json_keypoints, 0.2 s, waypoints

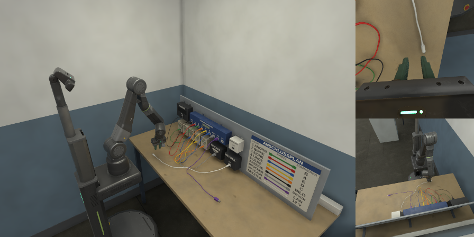R 406 57 85, 3 37 -93, -100 9 0, 27. Base. Camera -244 -1195 1053, 50 74 -45, 82 -57 -3
{"arm": {"points": [401.5, 12.8, 196.7, 428.8, 54.6, 85.1, 382.2, 58.8, 85.1]}, "base": [0.0, 0.0, 0.000]}

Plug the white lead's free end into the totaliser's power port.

{"arm": {"points": [386.9, 33.5, 185.0, 410.0, 78.3, 73.6, 363.2, 77.9, 73.6]}, "base": [-0.1, 0.0, 0.000]}
